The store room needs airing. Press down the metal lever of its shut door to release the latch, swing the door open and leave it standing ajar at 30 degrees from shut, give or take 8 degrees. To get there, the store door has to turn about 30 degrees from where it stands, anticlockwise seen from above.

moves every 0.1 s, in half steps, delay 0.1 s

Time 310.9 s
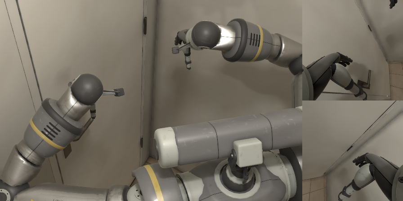C554 R532771494500600500472500596081t513490603i518589604m503590605r489590602l476588586e615753473 L466766446500600500528500404081t513510603i518411604m503411605r489410602l476412586e425765376

hold
R495502497500498500500t500503501i500497501m500496500r500496500l500497501 L498500498
R487504493502496500500t500507501i500493501m500493500r500493500l500495503 L498498491498498500500
R473508484504492503500t500510501i500490501m500490500r500490500l500493504 L494496480496496499500
R458514475505488505500t500511500i500489500m500489500r500489500l500494503 L490494471494496501500
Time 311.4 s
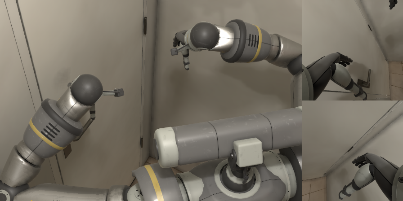C554 R529772493499600501469499595074t513496605i518582606m503583605r490583602l476584588e613753473 L465766444500600499529499404081t513510603i518411604m503411605r489410602l476412586e424765374

R440520463507484506500t500507501i500498500m500499500r500495500 L484494458492494500500e494478460
R423524456507478506500t501522500i500490501m500494500r500496500l501496502 L480492449490492500500e494462442
R414528450509476508500t500501500i500499500m500498500r500499500l501500500 L478490440488490498500
R414530450511476508500t500508500i500495500r500498500l500498501 L478488436486490497500
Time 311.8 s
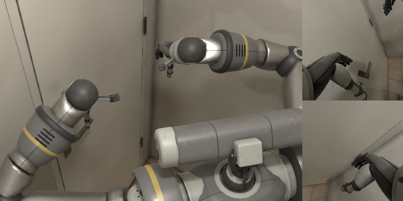C554 R513777484494600506455492589050t513512605i518573606m503576605r490577602l477578590e603756474 L461764433501600491535491407081t513510603i518411604m503411605r489410602l476412586e423758363

R414532450509474508500t499491499i500502499m500499500r500499500 L478488436486490499500
R412534451509474508500 L476488438486490499500
R412536451511474508500t500494499 L476490438486490499500
R414538452511474508500e439532489 L478490440488490500500
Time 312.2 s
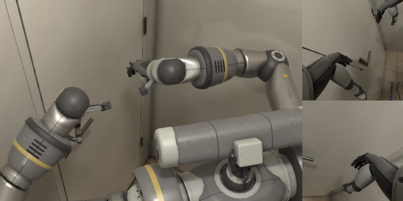C554 R496783474488599511441484579057t512505605i518574605m503576605r490576602l476577591e592759473 L457762420503598482541483410081t513510603i518411604m503411605r489410602l476412586e424754353

R416542452511474508500 L480490447490492500500
R418546454508474510500 L484492458490494500500
R419550457510474510500 L488494469492494498500
R423558458511474508500 L493496482496496499500
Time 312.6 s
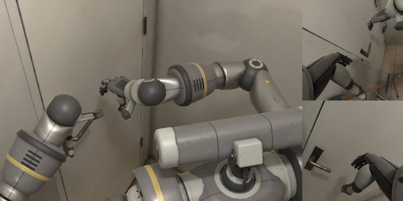C554 R477793464479597515428474565059t513503604i518575605m503575605r490576602l476577591e579766471 L453760409504597475546476415081t513510603i518411604m503411605r489410602l476412586e427748340

R430566463511474508500 L496498491
R441576469509474508500
R458576477507480507500e480554478
R472570486503490505500
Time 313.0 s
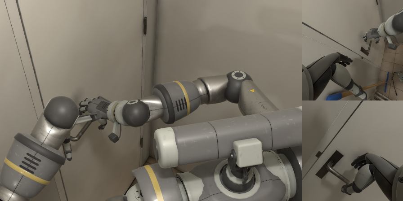C554 R461810456470594517418465546059t513503604i518575605m503575605r490576602l476577591e569777465 L452760408504596474547475415081t513510603i518411604m503411605r489410602l476412586e428747336

R488566491
R495558495
R500546498
R502532500
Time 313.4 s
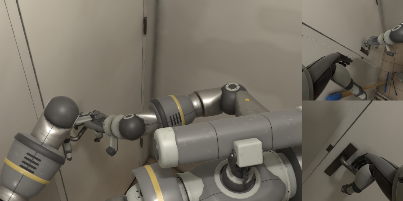C554 R460822455469593517418464545059t513503604i518575605m503575605r490576602l476577591e568785462 L452760408504596474547475415081t513510603i518411604m503411605r489410602l476412586e428747336

R502520500
hold
hold
hold
R500502498495500503500
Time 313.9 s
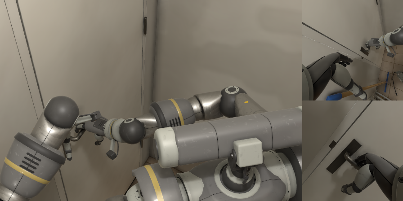C554 R460825455469593517418464545059t513503604i518575605m503575605r490576602l476577591e568786461 L452760408504596474547475415081t513510603i518411604m503411605r489410602l476412586e428747336

R500506498491500506500
R501512496481500510500
R499518494472500515500
R498520491470500516500
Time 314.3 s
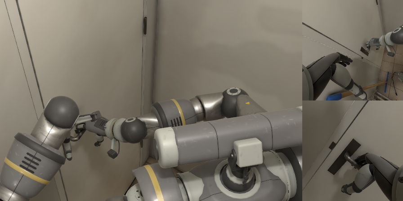C554 R459826454463593508420464549059t513503604i518575605m503575605r490576602l476578590e572790461 L452760408504596474547475415081t513510603i518411604m503411605r489410602l476412586e428747336

R498520489468500516500l501498501
R496520489468500518500
R494518489468500518500l501497501
R495516487468500518500l501496501
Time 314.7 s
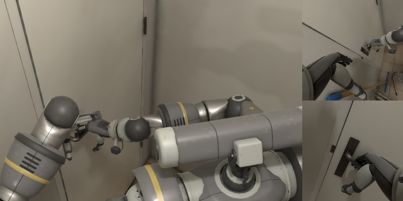C554 R459829451453588489424466556059t513503604i518575605m503575605r490576602l477579590e575795459 L452760408504596474547475415081t513510603i518411604m503411605r489410602l476412586e428747336

R495514485470500516500
R501512486477498512500
R509508486484496507500l500498501
R522506484491494504500
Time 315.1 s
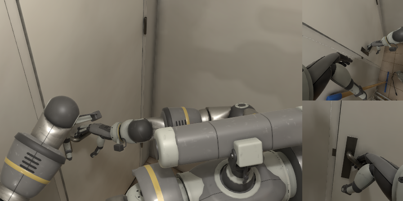C554 R458831448443577471427470562059t513503604i518575605m503575605r490576602l477578590e579801457 L452760408504596474547475415081t513510603i518411604m503410605r489410602l476412586e428747336

R537506481496490501500
R552504478498486500500l501493502
R566502477498484500500l501492503e560498515
R576502477502482498500l501492503e571498513
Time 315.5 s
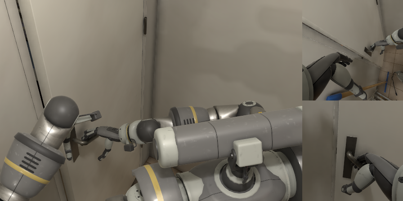C554 R467832445445576465423470556059t513503604i518575605m503575605r490576602l477578590e589800460 L452760408504596474547475415081t513510603i518411604m503411605r489410602l476412586e428747336

R584502479507480497500l500494502
R587498485515480495500l500494502
R587496493522478492500
R588494498526478493500
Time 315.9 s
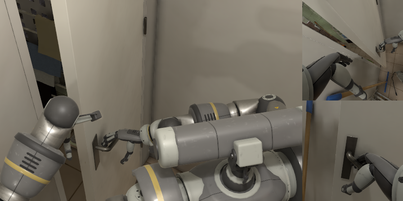C554 R485831442452581465415468542059t513503604i518575605m503575605r490576602l477575592e604793465 L452760408504596474547475415081t513510603i518411604m503411605r489410602l476412586e428747336

R587492502528480494500l501498500
R583490505528480494500l500499500e565450511
R576490510527482495500
R563490509527484497500l500502499
